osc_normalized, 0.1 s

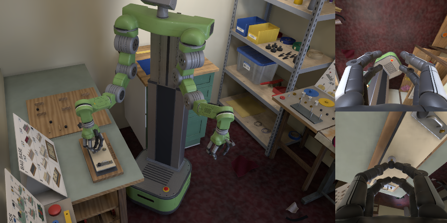R 549 -131 907, 3 17 -99, -98 17 0, 11, tips 18 -12 147, 18 15 147, -18 7 143, -18 -7 144. L 326 472 944, 0 0 -100, 85 -52 0, 40, tips 18 28 147, 18 -28 146, -18 -28 146, -18 28 146. Base. Camera 1453 651 2031, -74 -31 -60, -41 91 4

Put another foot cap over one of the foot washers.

[0.000, 0.003, -0.020, 0.000, 0.000, 0.000, 1.00, 0.000, 0.000, 0.000, 0.000, 0.000, 0.000, 0.000, 0.000, 0.000, 0.000, 0.000, 0.000, 0.000, 0.000, 0.000, 0.000, 0.000, 0.000, 0.37, 0.000, 0.000, 0.000, 0.000, 0.000, 0.000, 0.000, 0.000, 0.000, 0.000, 0.000, 0.000, 0.000, 0.000, 0.000]
